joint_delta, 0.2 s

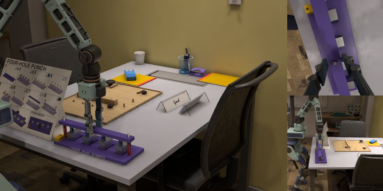R joints 21 33 -30 119 28 35 13, 319 -301 101, 0 1 -100, 99 12 0, 42. Torso joints 339. Base. Camera -712 -1403 762, 72 60 -34, 63 -78 -2

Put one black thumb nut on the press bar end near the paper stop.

R479472480497475529518500 B500500500
